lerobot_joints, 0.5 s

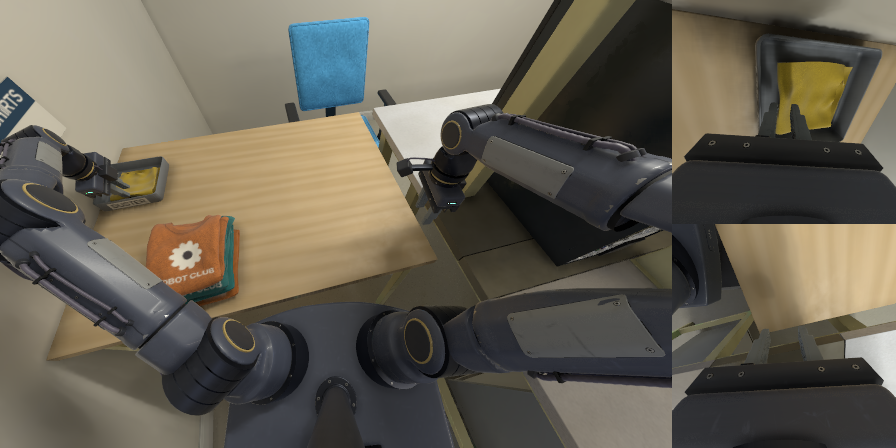R joints 1 -3 7 113 -20 73 -77, 336 -246 138, 0 0 -100, 100 1 0, 40. L joints 37 43 -2 45 -6 65 60, 554 614 49, 28 5 -96, 94 16 29, 18. Torso joints 387. Base. Head -5 58. Camera 41 -5 586, 53 -5 -85, -9 -100 0
{"right_j1.pos": 0.6, "right_j2.pos": -2.5, "right_j3.pos": 7.2, "right_j4.pos": 113.5, "right_j5.pos": -20.3, "right_j6.pos": 72.6, "right_j7.pos": -77.0, "right_grip.pos": 37, "left_j1.pos": 36.9, "left_j2.pos": 43.2, "left_j3.pos": -2.3, "left_j4.pos": 45.0, "left_j5.pos": -5.8, "left_j6.pos": 64.6, "left_j7.pos": 59.8, "left_grip.pos": 16, "t1.pos": 386.5, "forward.pos": 0.0, "left.pos": 0.0, "turn_left.pos": 0.0, "pan.pos": -4.9, "tilt.pos": 58.0}

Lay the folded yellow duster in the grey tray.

{"right_j1.pos": 0.6, "right_j2.pos": -2.5, "right_j3.pos": 7.2, "right_j4.pos": 113.4, "right_j5.pos": -20.3, "right_j6.pos": 72.7, "right_j7.pos": -77.0, "right_grip.pos": 37, "left_j1.pos": 35.1, "left_j2.pos": 39.0, "left_j3.pos": -3.1, "left_j4.pos": 41.1, "left_j5.pos": -6.2, "left_j6.pos": 73.4, "left_j7.pos": 60.1, "left_grip.pos": 30, "t1.pos": 386.4, "forward.pos": 0.0, "left.pos": 0.0, "turn_left.pos": 0.0, "pan.pos": -4.9, "tilt.pos": 58.0}
